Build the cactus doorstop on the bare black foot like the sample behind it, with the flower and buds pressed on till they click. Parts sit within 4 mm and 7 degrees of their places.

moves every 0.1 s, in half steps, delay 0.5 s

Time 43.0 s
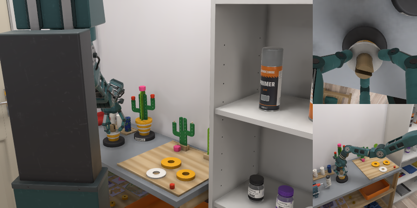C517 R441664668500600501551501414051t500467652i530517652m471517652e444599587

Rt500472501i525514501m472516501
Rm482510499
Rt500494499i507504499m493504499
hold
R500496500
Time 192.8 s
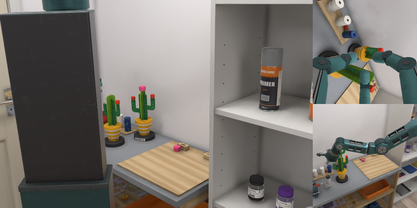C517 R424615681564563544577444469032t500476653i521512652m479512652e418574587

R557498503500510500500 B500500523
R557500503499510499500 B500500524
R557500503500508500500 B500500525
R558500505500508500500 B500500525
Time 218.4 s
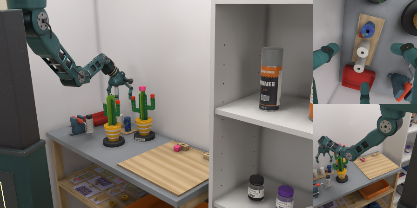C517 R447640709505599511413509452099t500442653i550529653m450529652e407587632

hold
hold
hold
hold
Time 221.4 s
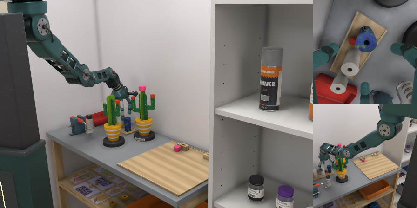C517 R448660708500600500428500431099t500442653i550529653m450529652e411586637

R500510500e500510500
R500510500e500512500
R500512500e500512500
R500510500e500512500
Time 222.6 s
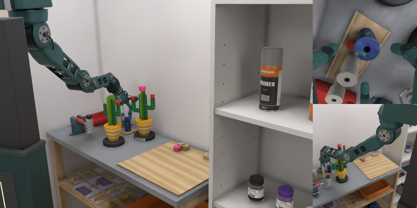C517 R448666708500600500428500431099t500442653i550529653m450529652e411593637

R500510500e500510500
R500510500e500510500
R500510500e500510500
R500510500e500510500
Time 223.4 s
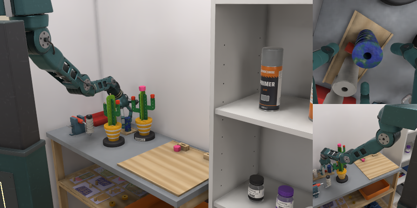C517 R448671708500600500428500431099t500442653i550529653m450529652e411598637

R500508500e500508500
R500506500e500508500
R500506500e500506500
R500506500e500506500
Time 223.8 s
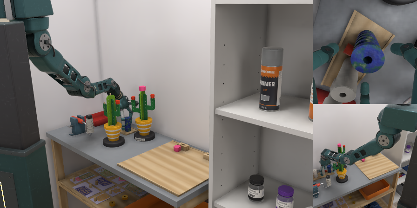C517 R448673708500600500428500431099t500442653i550529653m450529652e411600637

R500506500e500506500
R500506500e500506500
Re500504500
R500504500
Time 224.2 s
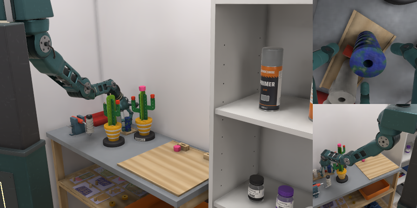C517 R448674709500600500428500431099t500442653i550529653m450529652e411601637

R500504500
R500504500
Re499508499
R500502500
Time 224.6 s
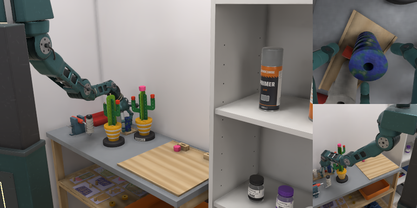C517 R448676709500600500428500431099t500442653i550529653m450529652e411603637

hold
R500500500
hold
hold
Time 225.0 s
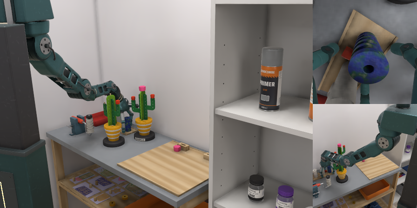C517 R448677709500600500428500431099t500442653i550529653m450529652e411603637

Rt500502500
Rt500512500
hold
Rt500511500
Rt500510500
Rt500509500
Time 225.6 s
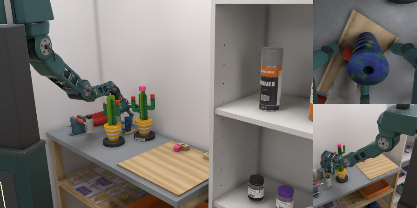C517 R448677708500600500428500431099t500442653i550529653m450529652e411604637

Rt500508500
hold
hold
hold
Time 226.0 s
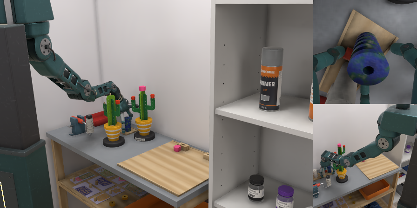C517 R448677708500600500428500431091t500454653i550529653m450529652e411604637

Rt500506501
Rt500505501
Rt500506501
Rt500507499
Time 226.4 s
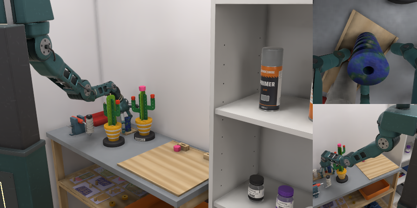C517 R448677708500600500428500431085t500463653i550529653m450529652e411604637

Rt500508499
Rt500508499
hold
hold
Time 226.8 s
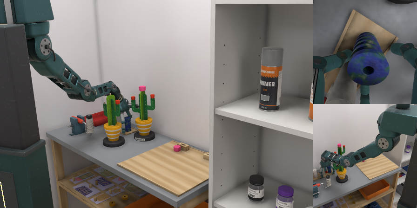C517 R448677708500600500428500431082t500468654i550529653m450529652e411604637

hold
hold
hold
Rt500504501
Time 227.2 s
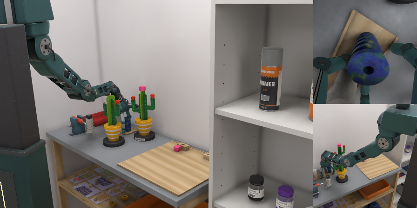C517 R448677708500600500428500431076t500477653i550529653m450529652e411604637

hold
Rt500504501
Rt500504501
Rt500505500
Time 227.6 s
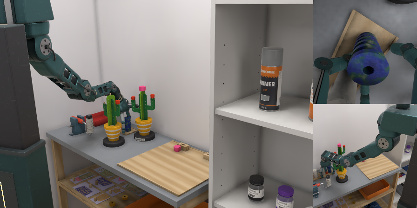C517 R448677708500600500428500431075t500478653i550529653m450529652e411604637

Rt500506499
Rt500508498
hold
hold
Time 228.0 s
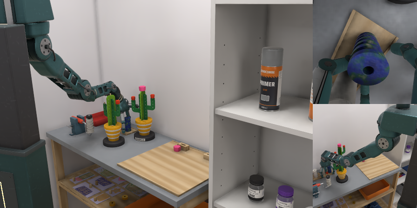C517 R448677708500600500428500431072t500482654i550529653m450529652e411604637

Rt500501500
hold
hold
hold
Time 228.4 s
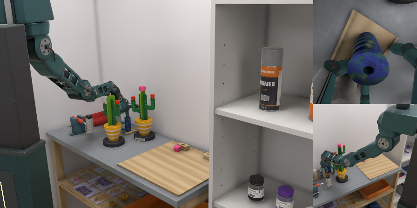C517 R448677708500600500428500431067t500490653i550529653m450529652e411604637

Rt500481500i495497500m505497500
Ri491495500m510494500
Ri490494500m510494500
Ri490494500m510494500
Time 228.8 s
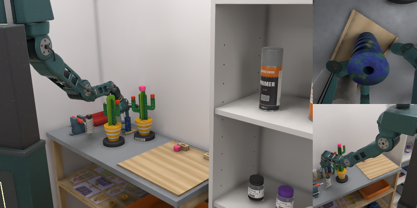C517 R448677708500600500428500431066t500492653i550529653m450529652e411604637

Ri490494500m510494500
Ri490494500m510494500
Ri489494500m510494500
Ri489494500m511494500
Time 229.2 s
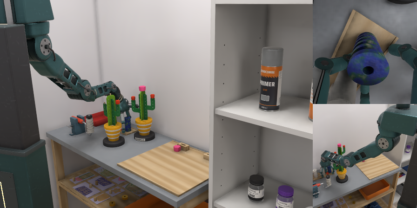C517 R448677708500600500428500431068t500476653i545526653m456526652e411604637

Rt500502499i498499499m502499499
Rt500506498i495497498m505497498
Rt500509496i491495496m509495496
Rt500498501i497498501m503498501
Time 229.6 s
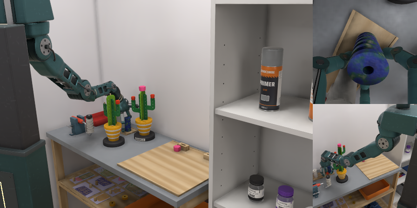C517 R448677708500600500428500431053t500473653i534520653m467519653e411604637

Rt500495501i501501501m498501501
Rt500493502i502501502m498501502
hold
hold
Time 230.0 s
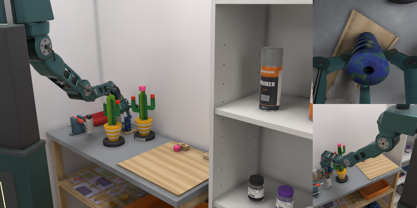C517 R448677708500600500428500431040t500476652i527515652m474515651e411604637

hold
hold
hold
R497500500
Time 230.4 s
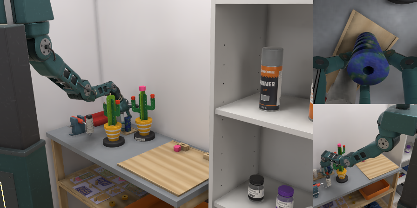C517 R448677708500600500428500431039t500473652i525514652m475514652e411604637

R497502500
hold
R500502500
hold
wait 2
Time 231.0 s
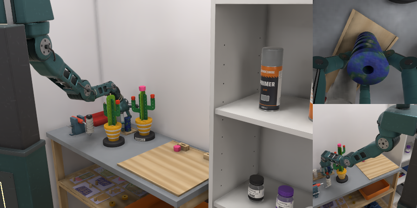C517 R447677709500600500428500431038t500472652i524514652m476514652e411604637

Rt500505500i496497500m504498500
R500502500t500510500i491495500m509495500
Rt500511500i490494500m510494500
Rt500506500i495497500m505497500
Rt500503499i495497498m505497498
Rt500504497i492495495m508496495
Rt500505497i491495495m508495495
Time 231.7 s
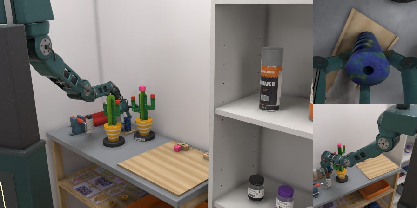C517 R447677708500600500428500431037t500473652i524514652m477513652e411604637

hold
hold
hold
hold
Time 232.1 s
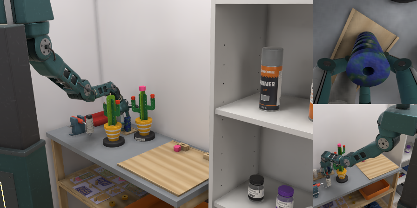C517 R447678709500600500428500431020t500483652i517510653m484509653e411604637

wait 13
R500490500
R500478500
R500464500
R501452499
R500442500
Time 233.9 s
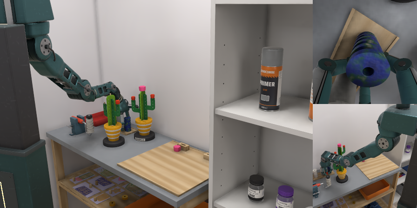C517 R447678708500600500428500431015t500488649i516509652m485509651e411604637

R500438500
R500442500
R500450500
R500470500
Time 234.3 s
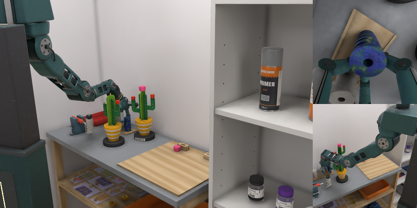C517 R447673709500600500428500431015t500488649i516509652m485509651e411605636

hold
hold
hold
hold
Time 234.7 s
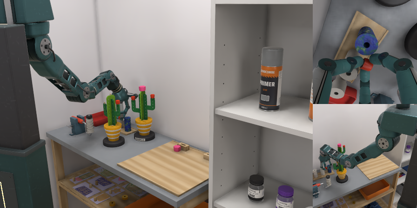C517 R447661708500600500428500431015t500488649i516509652m485509651e410606635

hold
hold
hold
hold
hold
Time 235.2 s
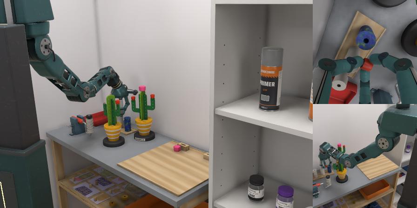C517 R447657708500600500428500431015t500488649i516509652m485509651e411606635

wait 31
R500476500
R500450497503502497500
R501422490508508491500
R502408477509512487500
R506398462512516484500
R511404450515518481500
R516414436515518478500
R524426424515520475500
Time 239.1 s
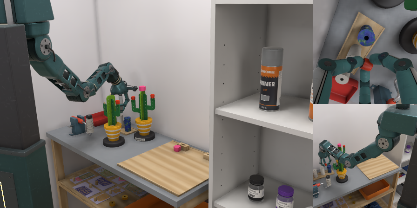C517 R447650708502600502427502432015t500488649i516509652m485509651e410606635

R532444415513520474500
R542460411513522474500
R549480409513522471500
R555496414513522471500
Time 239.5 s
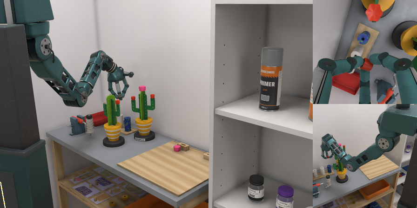C517 R450629700516598512421519442015t500488649i516509652m485509651e408610631

R558510417510522471500
R561520420510522471500
R564530423509522470500
R565538421507522469500
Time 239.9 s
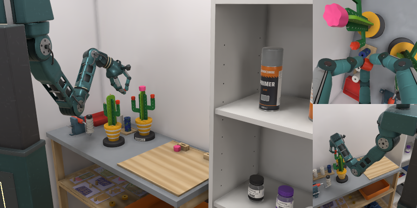C517 R458618682536592518419540458015t500488649i516509652m485509651e405617622

R562548424507522469500
R559558427507520471500
R554566430506518473500
R547576434503518476500
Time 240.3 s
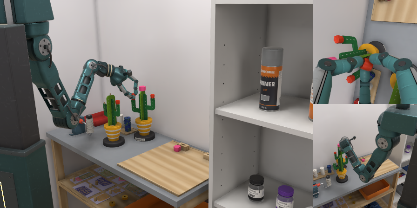C517 R471620665557580519424560475015t500488649i516509652m485509651e402626606

R539584443502514477500
R532592451502512483500
R525600461501508490500
R520602470
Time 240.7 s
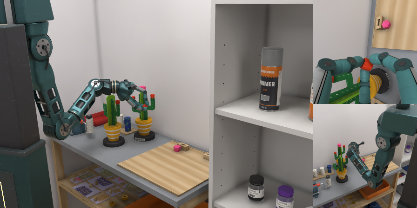C517 R485631648575565512436576490015t500488649i516509652m485509651e396631590

R512602481501500499500
R507596490
R503572494
R500550497
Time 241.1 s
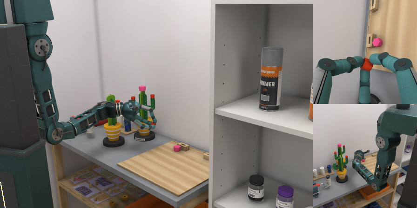C517 R493649636584554505446584496015t500488649i516509652m485509651e392632582

R500532500
R501520501
R500510500
hold
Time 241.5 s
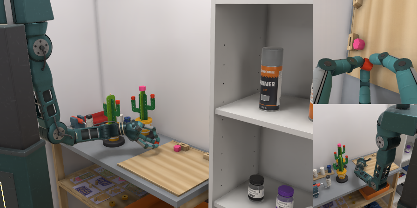C517 R495670632585553505447585497015t500488649i516509652m485509651e394632583

hold
hold
hold
hold
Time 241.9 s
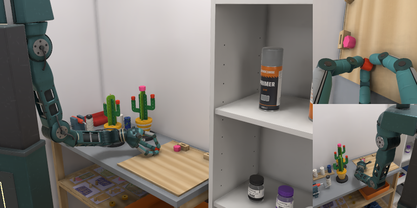C517 R495676632585553505447585497015t500488649i516509652m485509651e396631586

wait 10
Rt500497501i495497497m504498498
Rt500492502i500500499m499501500
Rt500490503i504502500m495503501
Rt500492502i505503501m495503501
Rm496503501
Rt500498501i504502501m496502501
hold
Ri503502501m497502501
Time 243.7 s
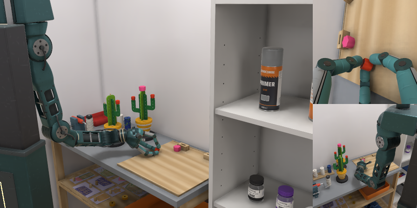C517 R495677632585553505447585497017t500485650i516509652m484509651e396631586

R500500500
hold
Ri503502502
Rm498501501
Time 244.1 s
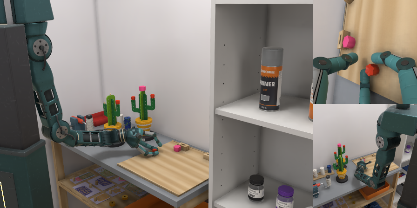C517 R495676632585553505447585497029t500477653i520511652m480511652e396631586

hold
Ri502501501
R500500500t500497500i504503501m497502501
R500488500i505503501m496502501
R500476500499500504500i505503500m496502500
R501476499499500513500i501501499m499501499
R501484499501502523500i499499499m501499499
R503488500501502531500
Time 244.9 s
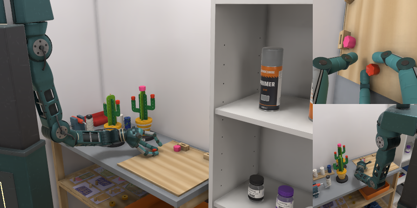C517 R495676632585553505447585497031t500477653i521512653m479512653e396631586

R503488500499502537500i498499500
R501488501499500540500
R499490501499500540500
R499494501499502540500
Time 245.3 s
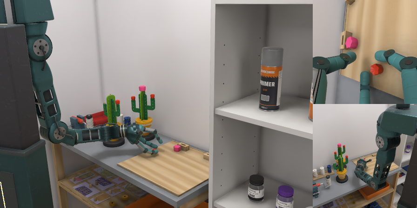C517 R495672632581559505442581497039t500474653i525514653m476514653e395632584

R497494500499502540500
R497496500497500541500
R497496500497500541500
R499496501497502541500
